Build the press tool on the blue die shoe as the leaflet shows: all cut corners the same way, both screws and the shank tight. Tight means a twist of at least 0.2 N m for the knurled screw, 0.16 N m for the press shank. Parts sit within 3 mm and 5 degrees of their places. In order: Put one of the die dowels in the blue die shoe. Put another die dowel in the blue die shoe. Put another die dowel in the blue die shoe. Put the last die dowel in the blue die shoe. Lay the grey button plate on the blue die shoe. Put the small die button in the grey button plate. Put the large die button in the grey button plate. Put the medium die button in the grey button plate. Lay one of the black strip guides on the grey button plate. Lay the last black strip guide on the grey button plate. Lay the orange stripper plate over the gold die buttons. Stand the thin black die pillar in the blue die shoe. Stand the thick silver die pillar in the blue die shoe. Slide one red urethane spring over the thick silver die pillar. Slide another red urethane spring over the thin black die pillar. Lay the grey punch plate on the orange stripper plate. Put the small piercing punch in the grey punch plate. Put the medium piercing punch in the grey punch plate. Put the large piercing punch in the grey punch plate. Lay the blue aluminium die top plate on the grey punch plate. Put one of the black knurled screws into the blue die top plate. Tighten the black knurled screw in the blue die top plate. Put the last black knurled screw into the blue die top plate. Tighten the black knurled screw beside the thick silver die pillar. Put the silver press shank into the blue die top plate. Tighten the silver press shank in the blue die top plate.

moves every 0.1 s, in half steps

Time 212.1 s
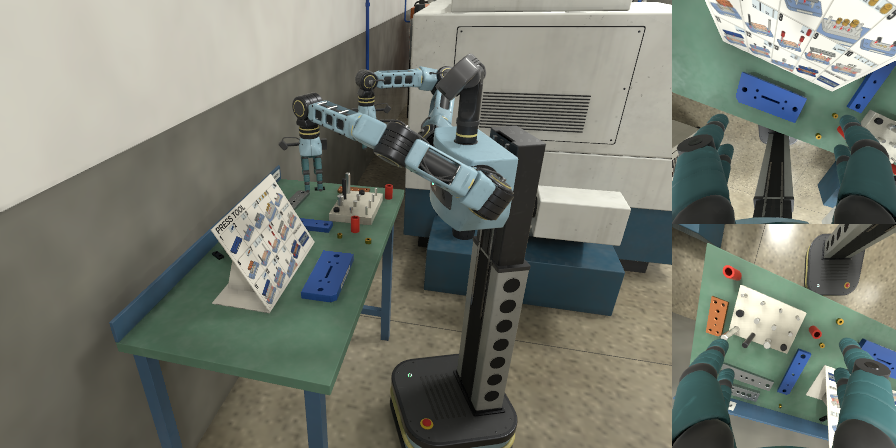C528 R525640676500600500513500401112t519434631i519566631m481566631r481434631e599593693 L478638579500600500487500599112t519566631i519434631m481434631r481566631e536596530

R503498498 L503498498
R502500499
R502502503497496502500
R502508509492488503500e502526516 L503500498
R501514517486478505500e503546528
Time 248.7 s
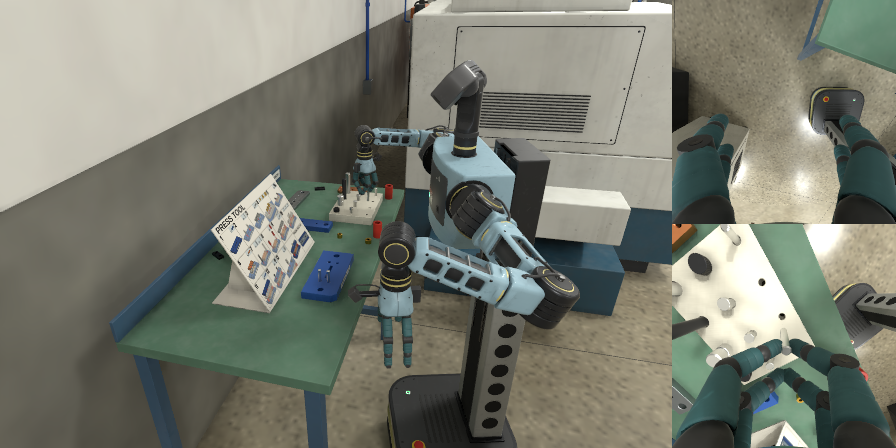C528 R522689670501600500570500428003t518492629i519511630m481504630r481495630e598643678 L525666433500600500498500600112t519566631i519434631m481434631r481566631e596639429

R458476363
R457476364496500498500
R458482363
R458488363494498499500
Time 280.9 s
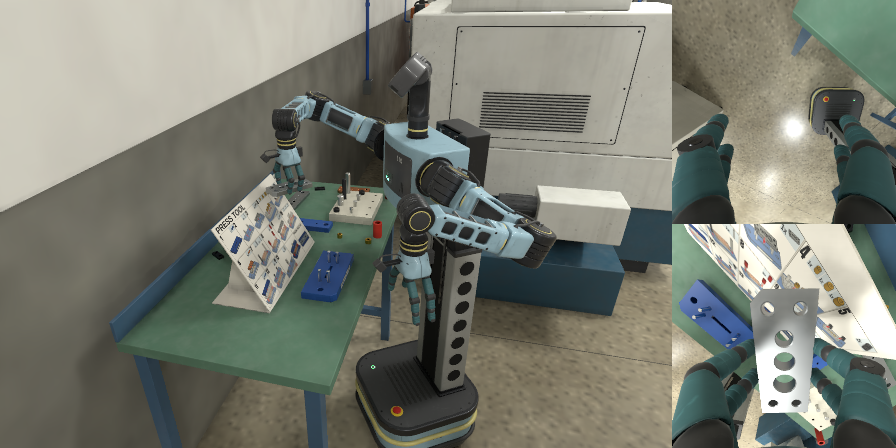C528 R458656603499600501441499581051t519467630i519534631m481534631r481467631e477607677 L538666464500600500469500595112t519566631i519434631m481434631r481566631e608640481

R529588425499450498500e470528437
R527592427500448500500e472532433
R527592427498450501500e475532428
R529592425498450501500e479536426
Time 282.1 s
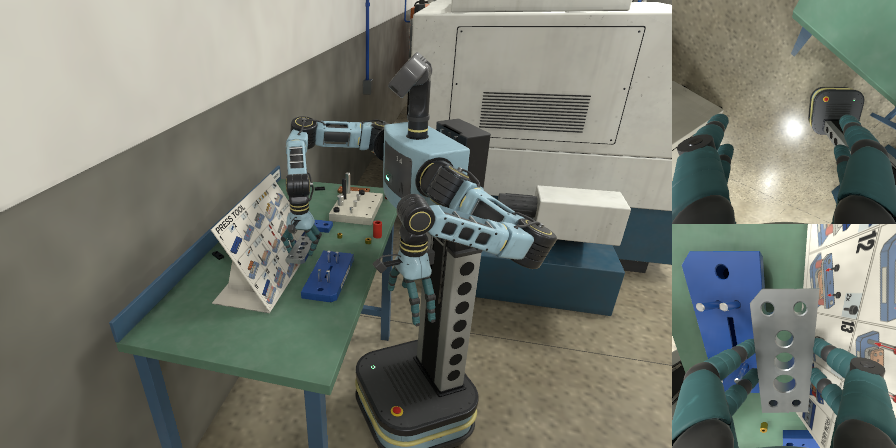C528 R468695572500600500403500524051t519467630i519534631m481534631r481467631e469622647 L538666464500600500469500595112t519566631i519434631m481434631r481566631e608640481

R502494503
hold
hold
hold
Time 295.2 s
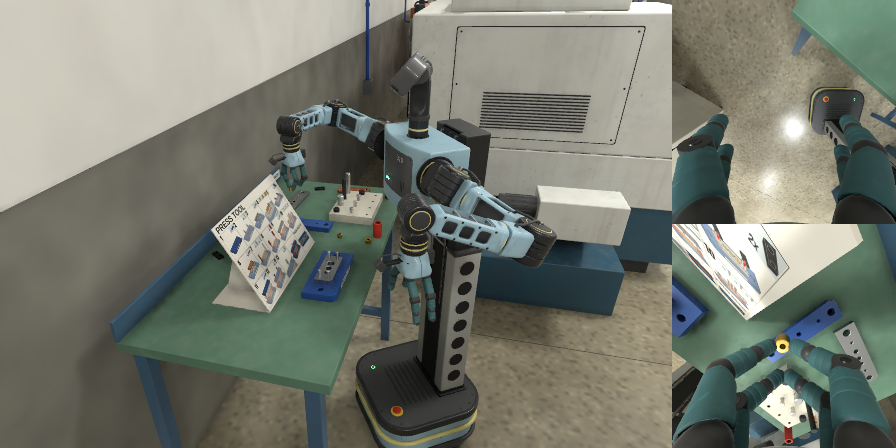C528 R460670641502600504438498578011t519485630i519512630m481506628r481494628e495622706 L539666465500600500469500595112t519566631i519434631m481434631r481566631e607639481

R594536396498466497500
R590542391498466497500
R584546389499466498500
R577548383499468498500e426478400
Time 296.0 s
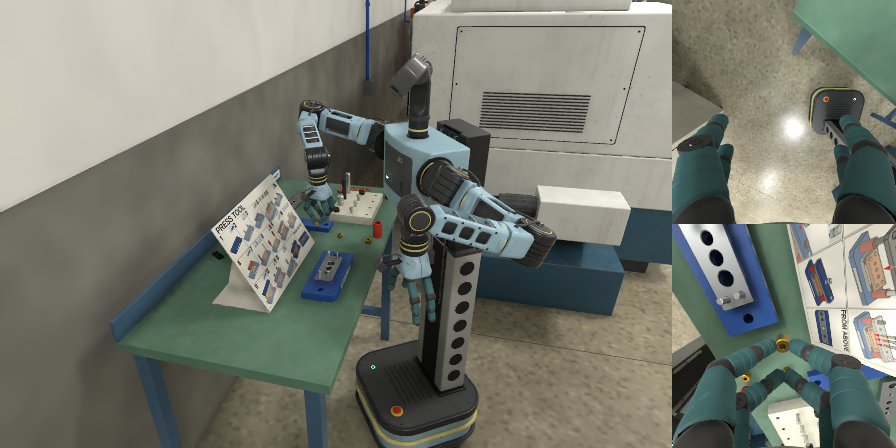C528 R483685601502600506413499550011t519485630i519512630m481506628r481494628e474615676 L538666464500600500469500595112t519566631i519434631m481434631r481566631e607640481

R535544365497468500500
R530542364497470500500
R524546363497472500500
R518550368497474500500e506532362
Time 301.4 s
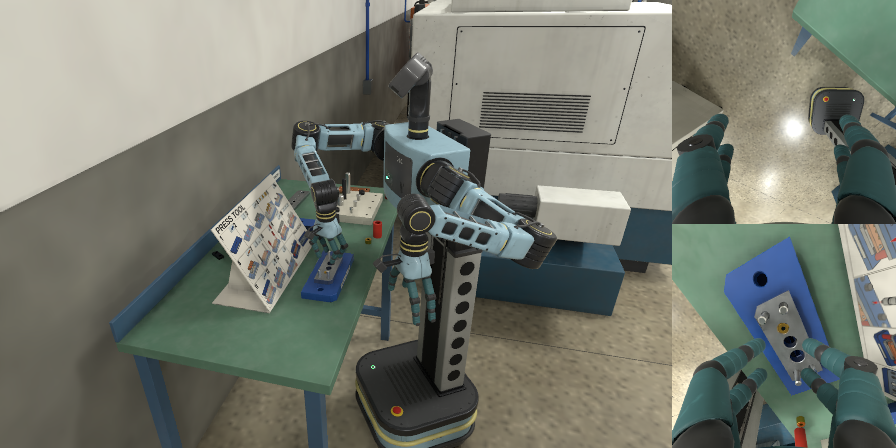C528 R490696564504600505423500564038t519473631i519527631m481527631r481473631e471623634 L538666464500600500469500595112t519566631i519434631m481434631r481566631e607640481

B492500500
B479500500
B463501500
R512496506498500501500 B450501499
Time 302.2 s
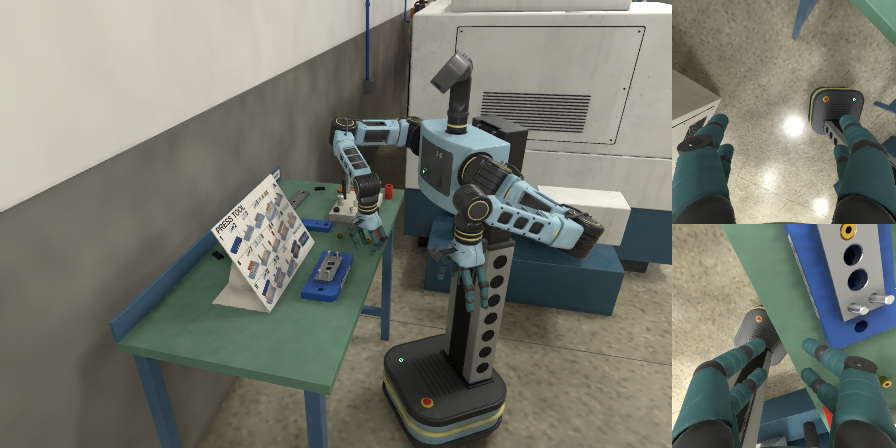C528 R524696575504600505423500564038t519473631i519527631m481527631r481473631e502623644 L572666475500600500469500595112t519566631i519434631m481434631r481566631e638640491

B458500500
B472500500
hold
hold
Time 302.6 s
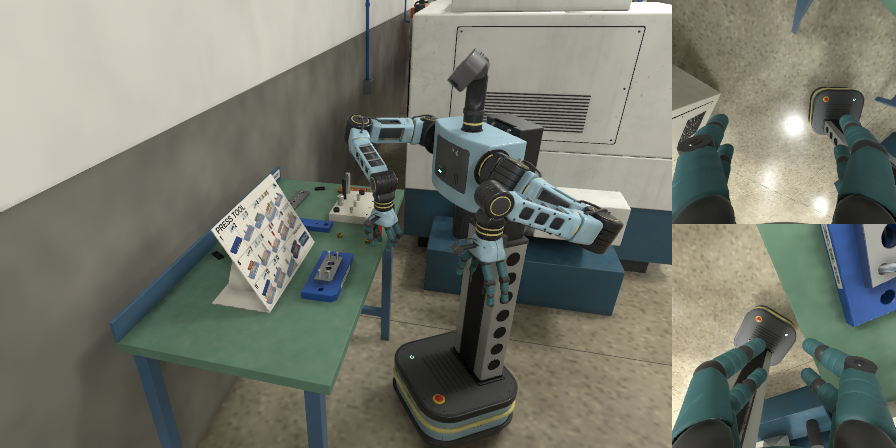C528 R534696578503600504423500564038t519473631i519527631m481527631r481473631e514623648 L582666478500600500469500595112t519566631i519434631m481434631r481566631e650640494

hold
hold
hold
hold
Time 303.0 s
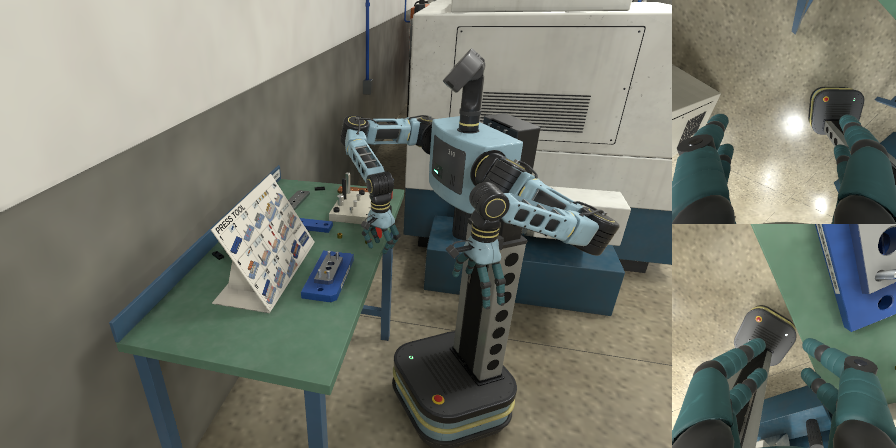C528 R532696578504600505423500564038t519473631i519527631m481527631r481473631e514623648 L580666478500600500469500595112t519566631i519434631m481434631r481566631e649640494

hold
hold
hold
R499500508500512500500
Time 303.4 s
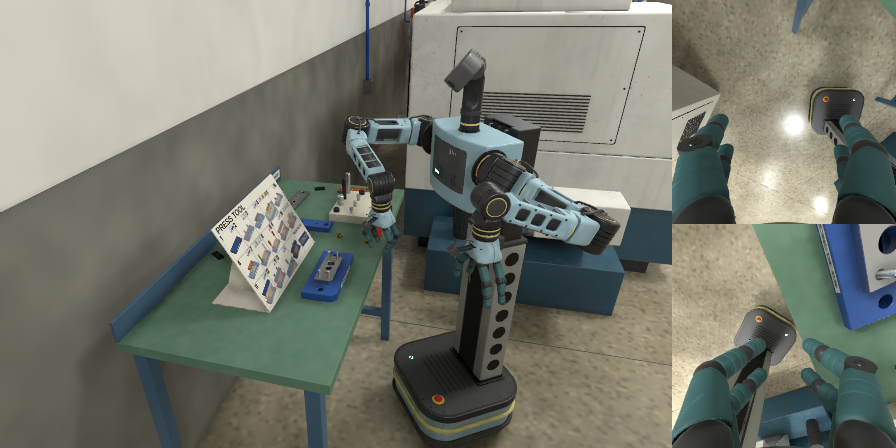C528 R532696578504600505423500564038t519473631i519527631m481527631r481473631e514623648 L580666478500600500469500595112t519566631i519434631m481434631r481566631e649640494

R499502518498524501500
R498502527500536503500
R496504531500544503500
R494506532500548503500
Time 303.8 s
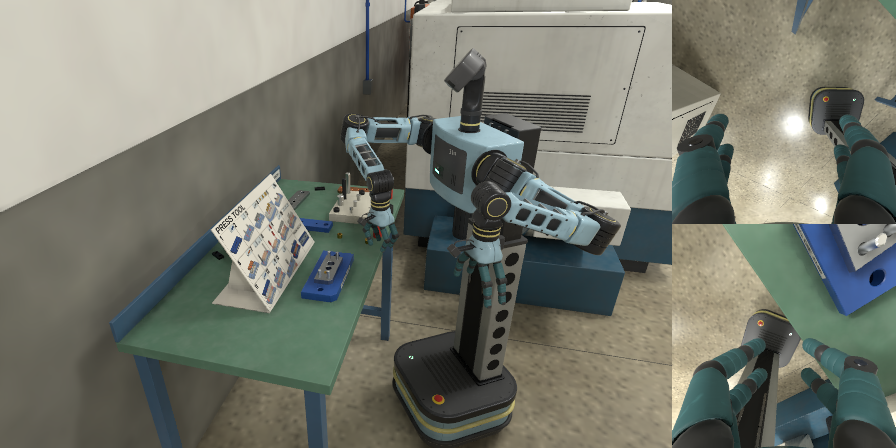C528 R531697581503600503438499579038t519473631i519527631m481527631r481473631e513622651 L581666478500600500469500595112t519566631i519434631m481434631r481566631e649640494

R494506532498548501500
R495506534498548501500
R495506534498548501500
R495506534501550502500
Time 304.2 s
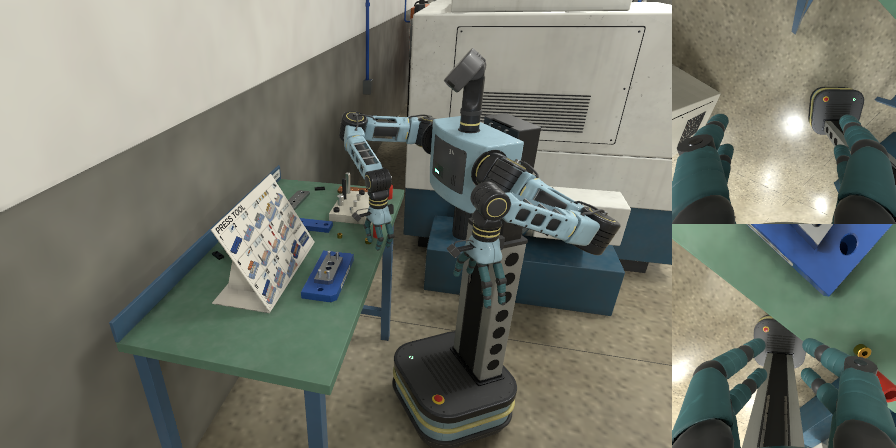C528 R531698586503600502459500591038t519473631i519527631m481527631r481473631e512622657 L580666478500600500469500595112t519566631i519434631m481434631r481566631e649640494

R495506534501550502500 L502498503
R495504534501550502500
R495506534498548501500
R495506534498548501500
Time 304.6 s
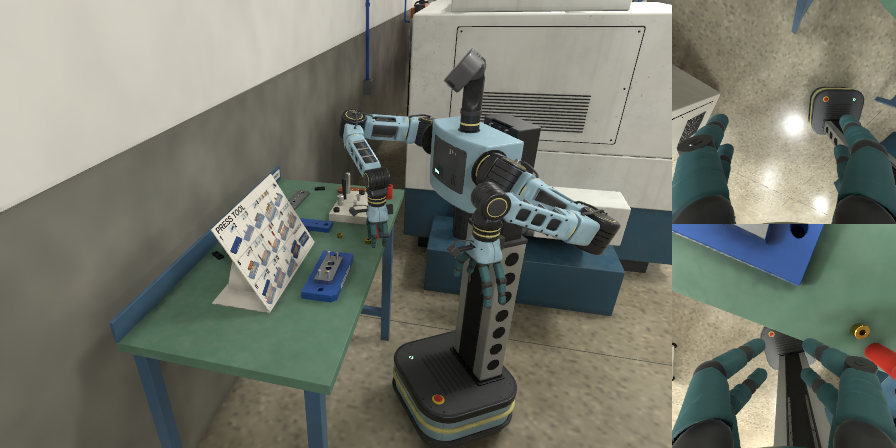C528 R529699592503600501491500600038t519473631i519527631m481527631r481473631e512621662 L581666478500600500469500595112t519566631i519434631m481434631r481566631e649640494

R494506532498548501500
R494504532500548500500e501492527
R494504532500548500500
R495506534500550500500
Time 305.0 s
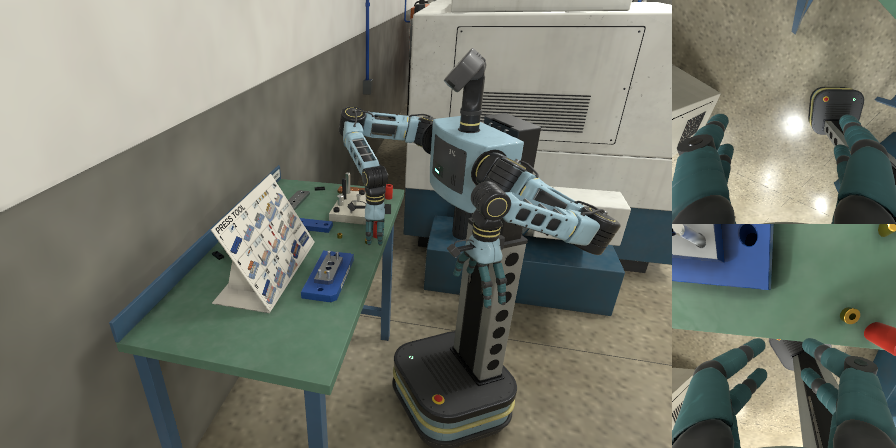C528 R528700596503600499516500599038t519473631i519527631m481527631r481473631e512620668 L581666478500600500469500595112t519566631i519434631m481434631r481566631e649640494

R495506534500550500500
R494506535500550500500
R494506535499548498500
R495506534499548498500
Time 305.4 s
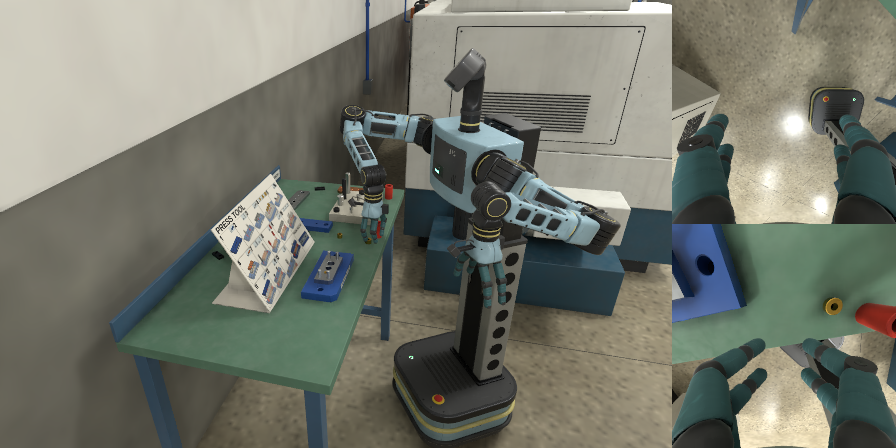C528 R527701602503600498547501588038t519473631i519527631m481527631r481473631e512621673 L581666478500600500469500595112t519566631i519434631m481434631r481566631e649640494

R494506532499548498500
R494506532500548500500
R495506534500548500500
R495506534500548500500
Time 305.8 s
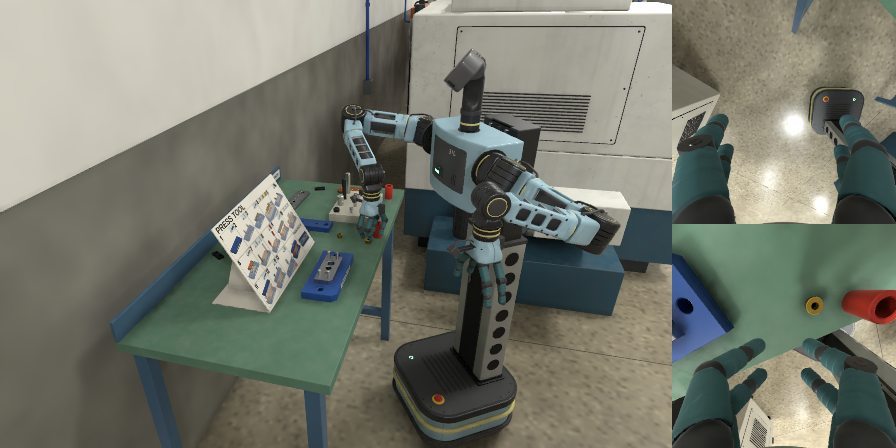C528 R526702607502600497569501572038t519473631i519527631m481527631r481473631e513621679 L581666478500600500469500595112t519566631i519434631m481434631r481566631e649640494

R495506534499548498500
R495506534499550498500e508500534
R494508532499550498500e508500534
R494514532499550498500e509502531
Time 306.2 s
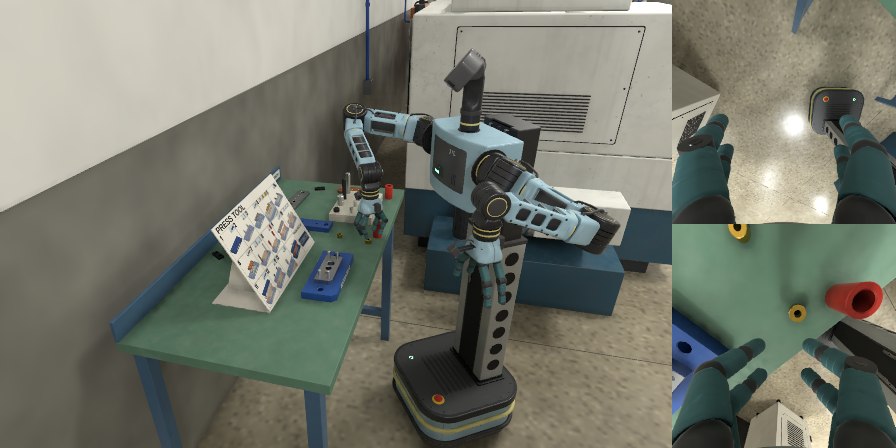C528 R525703612502600496585501552038t519473631i519527631m481527631r481473631e514622685 L581666478500600500469500595112t519566631i519434631m481434631r481566631e649640494

R494520532499548498500
R496530531499542498500
R497536525499534498500
R499528516
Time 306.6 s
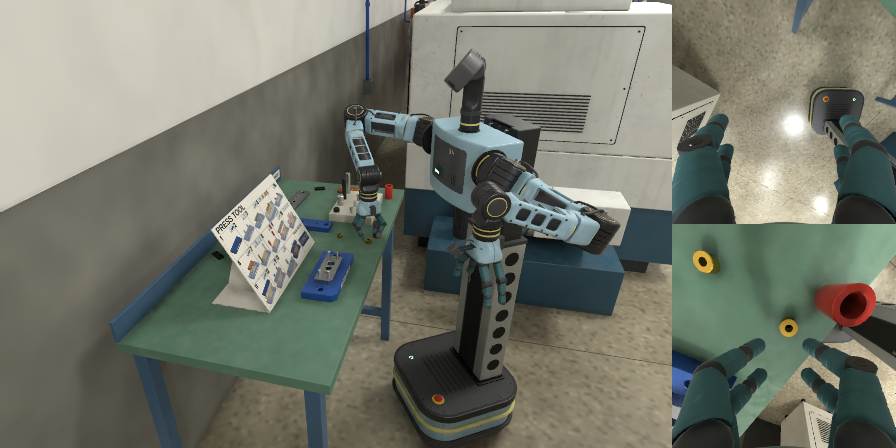C528 R524709617502600494596500527038t519473631i519527631m481527631r481473631e516624690 L581666478500600500469500595112t519566631i519434631m481434631r481566631e649640494

R502516509500510500500
R501504504
hold
hold
R505514506t500502500i500498500m500498500r500502500
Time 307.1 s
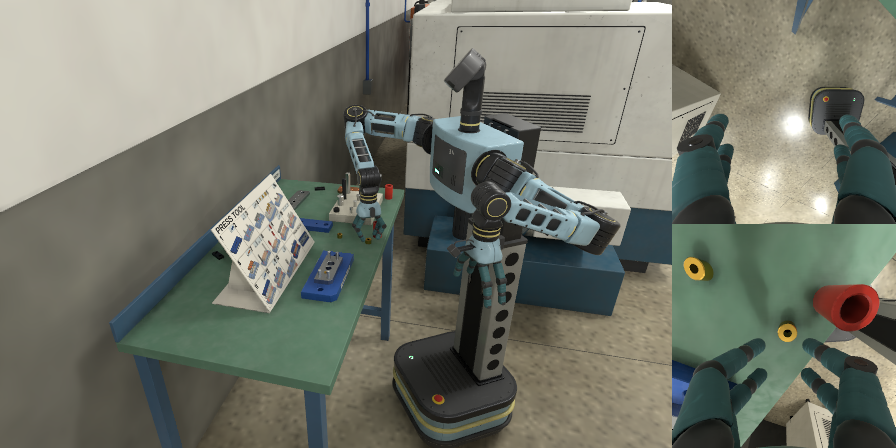C528 R524710617501600494597500525038t519473631i519527631m481527631r481473631e516625691 L581666478500600500469500595112t519566631i519434631m481434631r481566631e649640494

R507528510t500506499i500492499m500493499r500507499
R507536510t500502500i500498500m500498500r500502500
R503532508t500505499i500492499m500493499r500507499
R501522504t500499501i500501501m500501501r500499501
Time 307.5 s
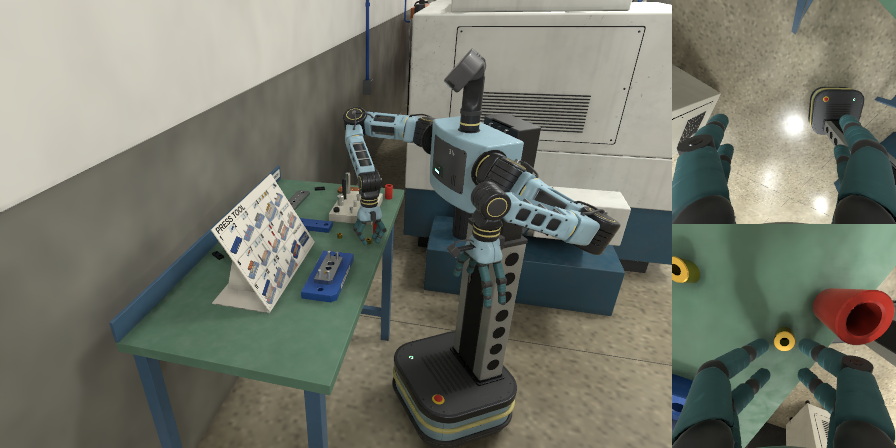C528 R525715618501600494597500525029t519477631i519523631m481523630r481477630e515627690 L581666478500600500469500595112t519566631i519434631m481434631r481566631e649640494

hold
hold
Rt500499500i500502500r500499500
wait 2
Rt500506500i500494500m500495500r500505500
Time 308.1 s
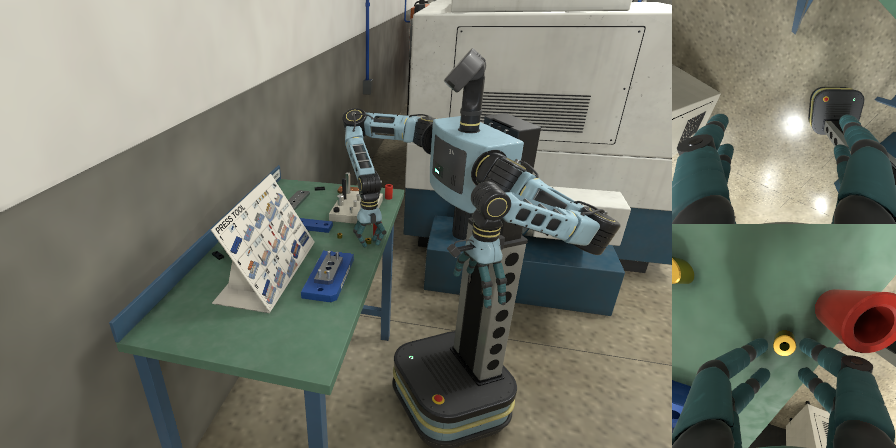C528 R525716618501600494597500525032t519476631i519524631m481524631r481476631e515628690 L581666478500600500469500595112t519566631i519434631m481434631r481566631e649640494

Ri500495500
Rt500506500i500495500m500495500
Rt500502500i500498500m500498500r500501500
Rt500505498i500493498m500494498r500506498
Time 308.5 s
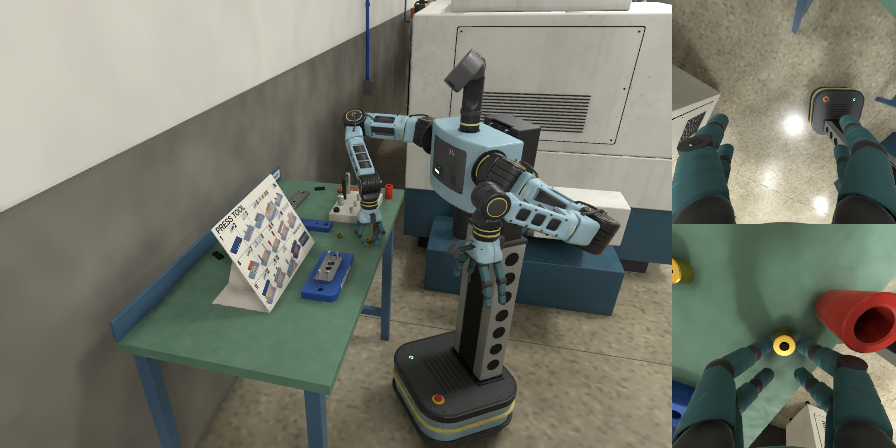C528 R525716618501600494597500525022t519482632i519520631m481519631r481481631e515628690 L581666478500600500469500595112t519566631i519434631m481434631r481566631e649640494

Rt500508497i500487496m500489496r500511496
Rt500510496i500484494m500486495r500514495
hold
R501494502t500510497r500506498
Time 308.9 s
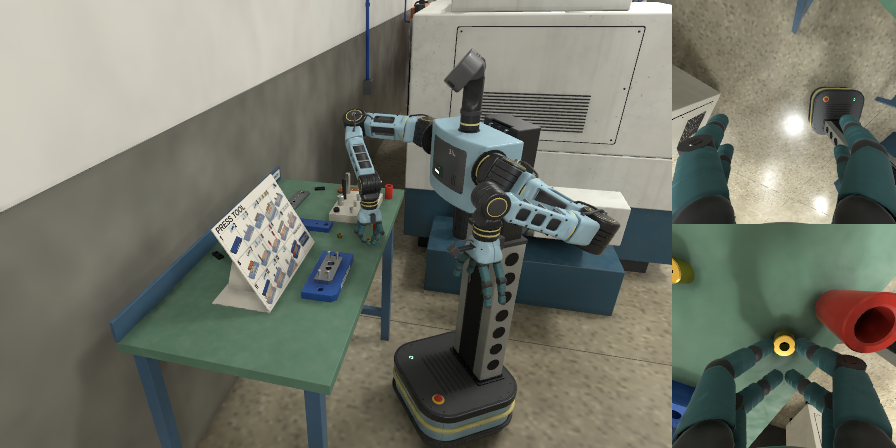C528 R525716618501600494597500525018t519483631i519518631m481507627r481492627e515628690 L581666478500600500469500595112t519566631i519434631m481434631r481566631e649640494

R501484502t500508497i500487495m500499500r500501500
R501470502t500507498i500488496m500501501r500499501
R502458503t500506498i500490496m500502501r500497501
R502460503t500505498i500491497m500503501r500497501
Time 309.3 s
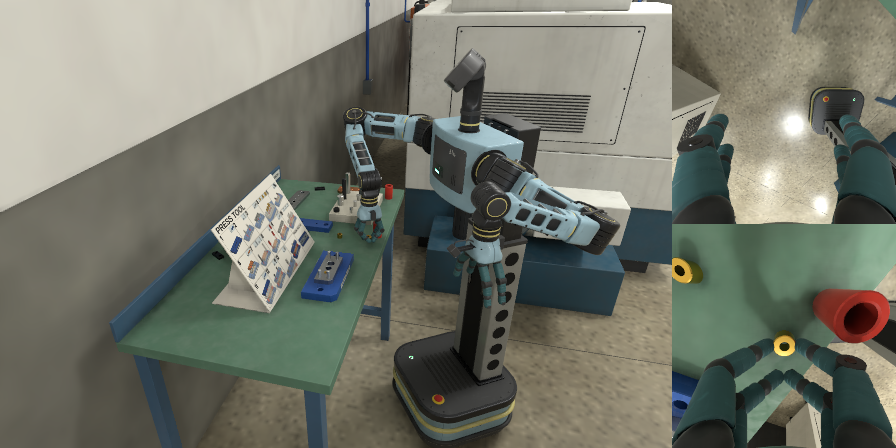C528 R525712618501600494597500525019t519483631i519518631m481508628r481492628e516626691 L580666478500600500469500595112t519566631i519434631m481434631r481566631e649640494

Rt500504499i500492498m500504502r500496502
Ri500493498m500504501
Rt500505499i500491498m500501501r500499501
R501498502i500491497
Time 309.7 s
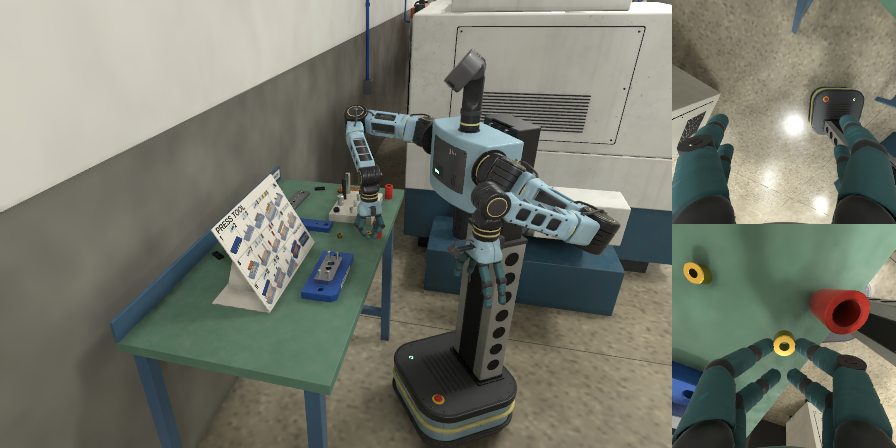C528 R525709618501600494597500525019t519483631i519518631m481511629r481489629e516625692 L581666478500600500469500595112t519566631i519434631m481434631r481566631e649640494

hold
R499496498t500504499i500493498m500502500r500498500
R486488478500504500500t500503499i500495498m500503500r500497500e492486476
R468476454499508498500i500496499m500504501r500496501
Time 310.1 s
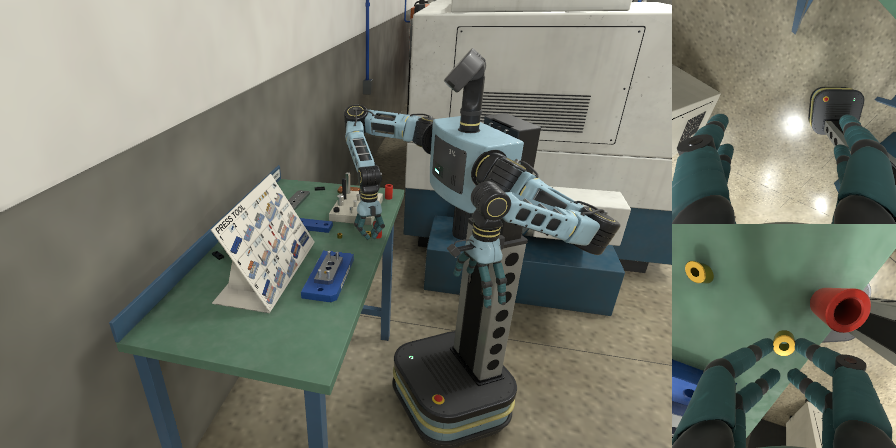C528 R524709618501600494597500524020t519482631i519518631m481512629r481487629e516625691 L581666478500600500469500595112t519566631i519434631m481434631r481566631e649640494

R451462429497512500500
R440454415497512500500t500505499i500492498m500498500r500502500
R435450409496512501500t500506498i500489496m500496498r500504498
R434450407497514500500
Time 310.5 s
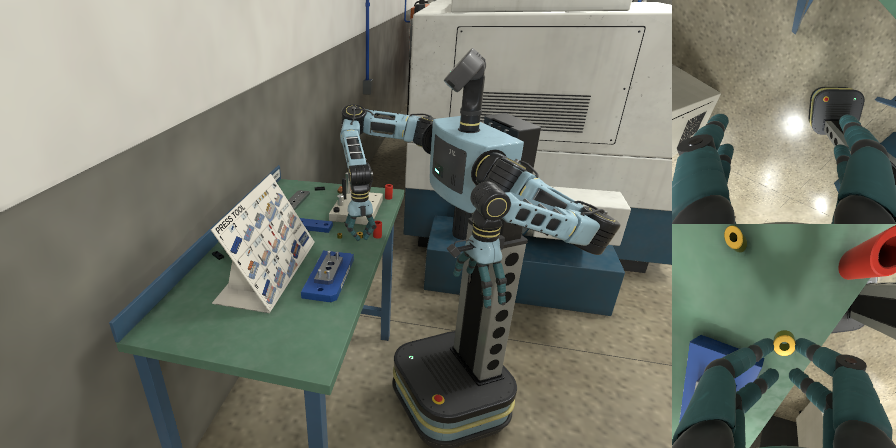C528 R515702604502600493598499518019t519483631i519518631m481512630r481487629e513622680 L580666478500600500469500595112t519566631i519434631m481434631r481566631e649640494

R436452406496514501500i500491497m500498499r500502499
R434454404496514501500t500505499i500492498m500501501r500500501
R433460403496514501500m500500501r500500501
R430472402496514501500
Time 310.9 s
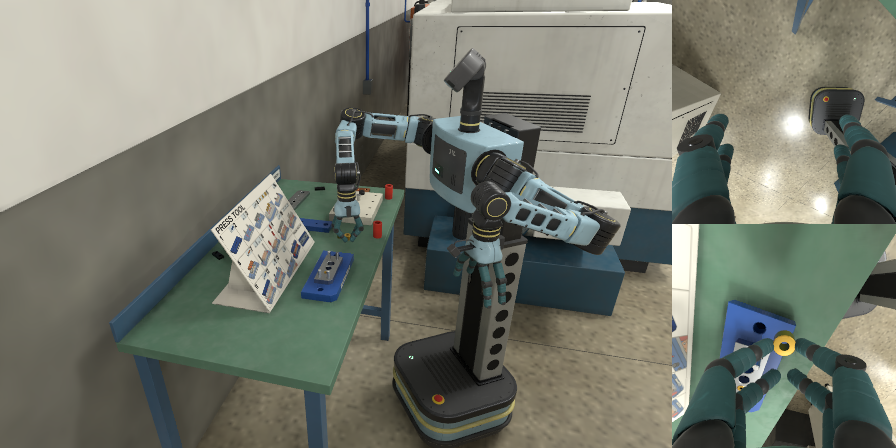C528 R504694588502600492600499510019t519483631i519518631m481511629r481489629e512621667 L581666478500600500469500595112t519566631i519434631m481434631r481566631e649640494

R432496404496514501500t500504498i500493497m500501500r500499500
R436520410497514502500t500503499i500494498m500503501r500497501
R451542432497512502500i500495498m500504501r500496501
R469554456
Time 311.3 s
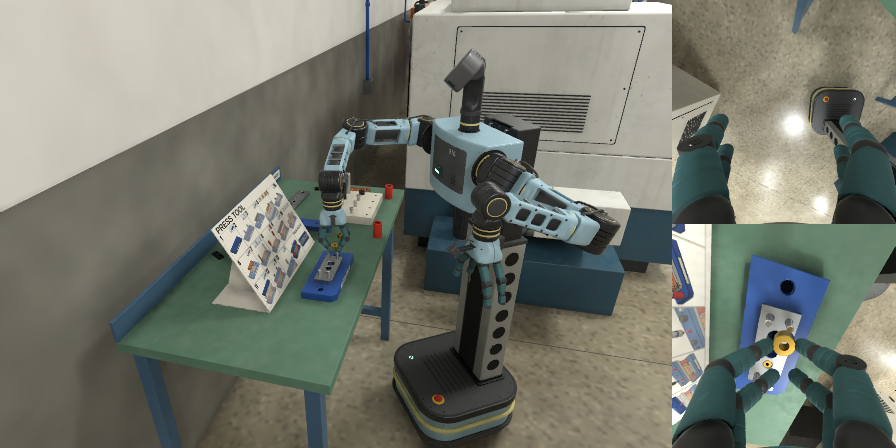C528 R493696572502600491600498502020t519482631i519518631m481513630r481487630e513626650 L580666478500600500469500595112t519566631i519434631m481434631r481566631e650640494

R484542479i500494498m500501500r500499500
R494524495t500505499i500493498m500498500r500501500
Ri500492498m500497499r500503499
Rt500505498i500491497m500497499
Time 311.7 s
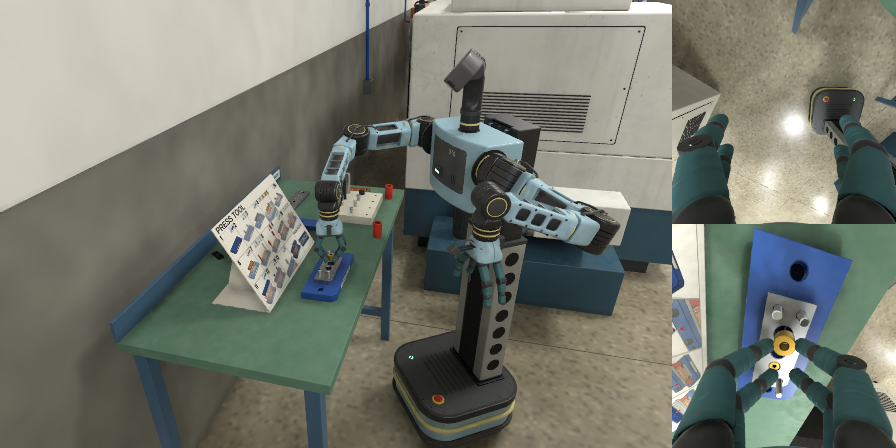C528 R490701569501600490600499501020t519483631i519518631m481513630r481486630e514630646 L580666478500600500469500595112t519566631i519434631m481434631r481566631e650640494

Ri500492497m500499499r500501499
Rt500503499i500494498m500501500r500499500
R501502502i500495499m500503501r500498501
R500506500t500505499i500492498m500499500r500501500
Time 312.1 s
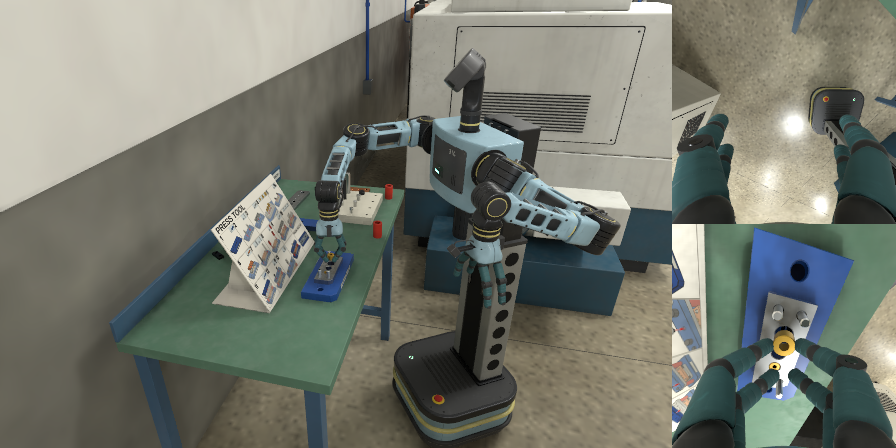C528 R490702570501599490600499501020t519482631i519518631m481512629r481487629e514630646 L581666478500600500469500595112t519566631i519434631m481434631r481566631e650640494

R500512500t500506498i500491497m500498499r500502499
R500514500m500497499r500503499
R500516500m500499500r500501500
R501514502t500504499i500492498r500499501
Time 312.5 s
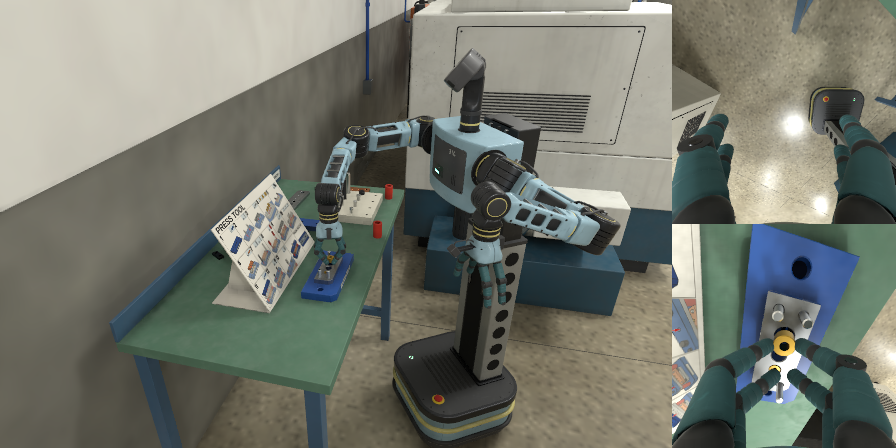C528 R490704569501599490600499501019t519483631i519518631m481511629r481489629e514631645 L581666478500600500469500595112t519566631i519434631m481434631r481566631e650640494

R500512503500510500500i500493498m500501501
R498508504500526500500m500502500
R495506504500540500500t500503499i500494498m500502500r500498500
R495504504500546500500i500495499m500503501r500497501
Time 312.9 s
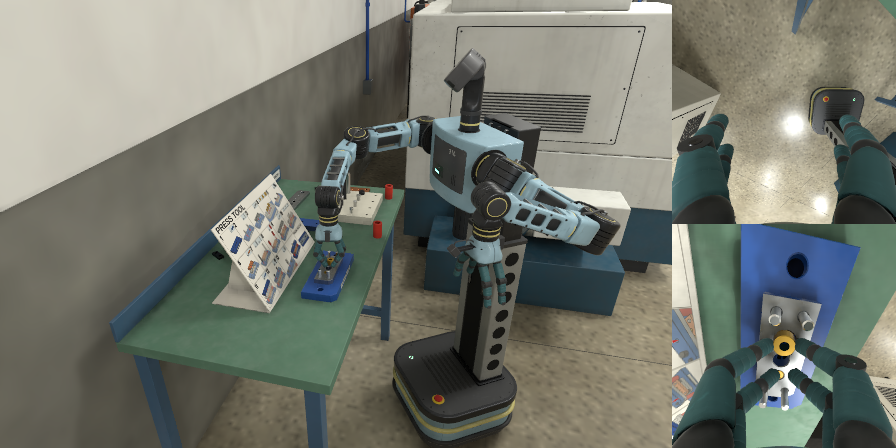C528 R490706569500600490599499489019t519483631i519518631m481512629r481487630e514632645 L581666478500600500469500595112t519566631i519434631m481434631r481566631e650640494

R495504504500548500500
R494502505500550500500i500494498m500501500r500499500
R495502504500540500500t500504499i500492497m500499499r500501499
R498500504498526501500t500503499i500493498
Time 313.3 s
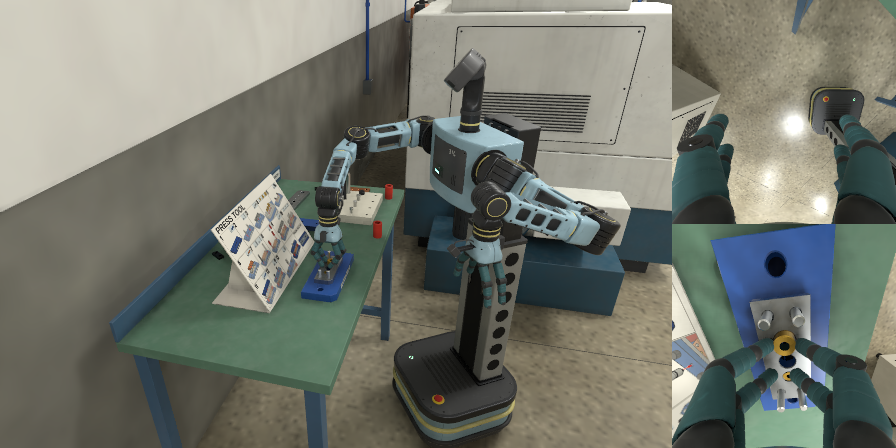C528 R488707569497600491593499463020t519483631i519519631m481514630r481486630e514631644 L580666478500600500469500595112t519566631i519434631m481434631r481566631e649640494

Rt500504499i500492498m500498500r500502500
Rt500506498i500490497m500496499r500504499
R501500504500500500500t500507498i500489496m500495499r500505499
Ri500490497m500497499r500503499
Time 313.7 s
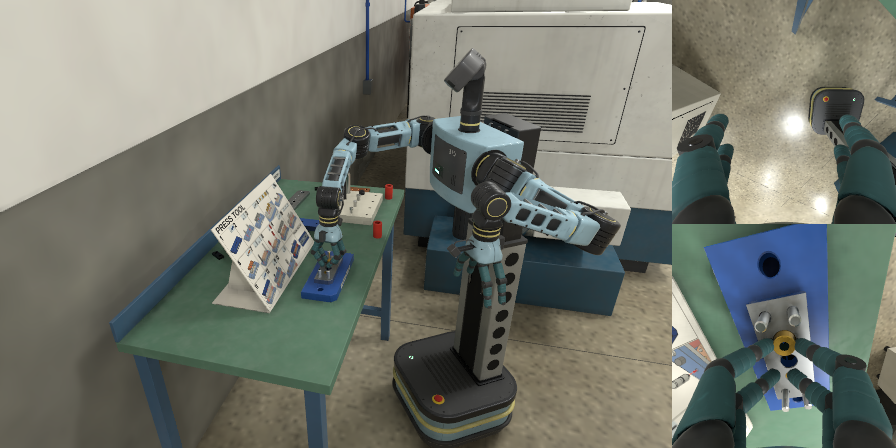C528 R488707569496599491591500458019t519483631i519518631m481510629r481489629e514631645 L581666478500600500469500595112t519566631i519434631m481434631r481566631e649640494

Rt500504499i500493498m500499500r500501500
Rt500501499i500498499m500501500r500499500
R501498502t500499500i500501500m500503501r500497501
Rt500496500i500503500m500505501r500495501
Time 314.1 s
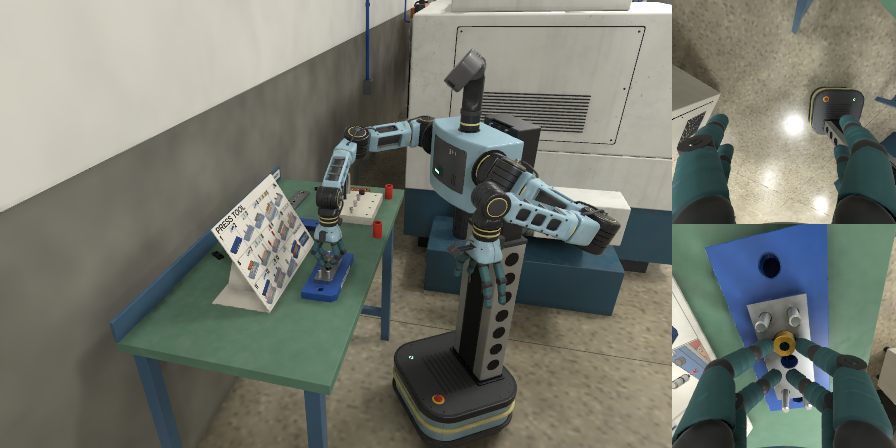C528 R488707570496600491591499458021t519482631i519519631m481510629r481489629e514631645 L581666478500600500469500595112t519566631i519434631m481434631r481566631e649640494

R501492502t500495500i500505500m500507501r500493501
R501470502t500491500i500509500m500512501r500488501
R502448503t500494500i500505500m500511501r500489501
R502452503t500497500m500509501
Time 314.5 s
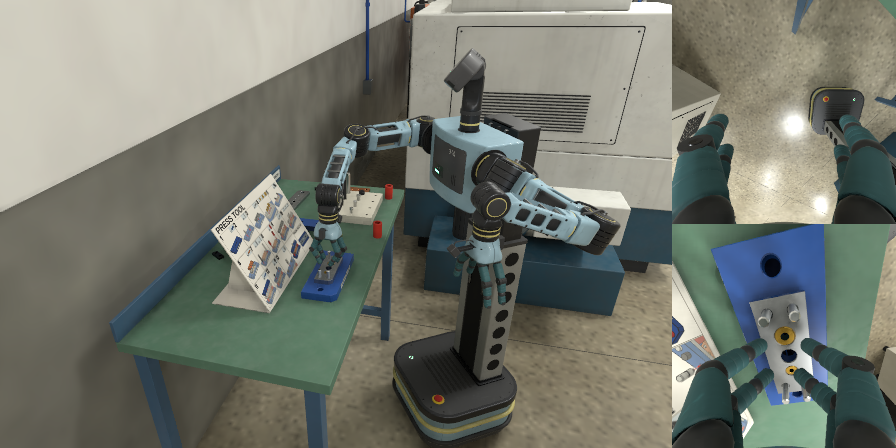C528 R488704569496600491591500458034t519475631i519525631m481519630r481481630e514629645 L580666478500600500469500595112t519566631i519434631m481434631r481566631e649640494

R502470503
Rr500497501
hold
Rm500501500
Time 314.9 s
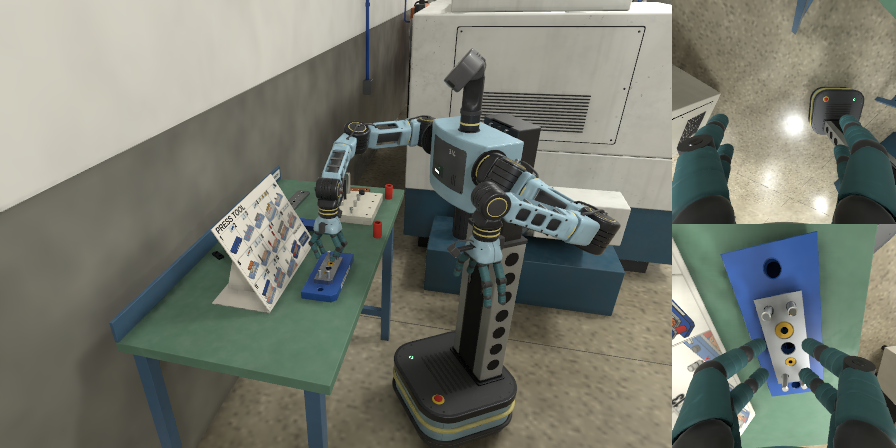C528 R488699569496600491591499458036t519474631i519526631m481525631r481474631e514627646 L580666478500600500469500595112t519566631i519434631m481434631r481566631e649640494

hold
R504490512500496500500t500501500i500499500r500501500
R506472528501488502500e495476526
R510466553501478502500e489468548
R514474577503468500500
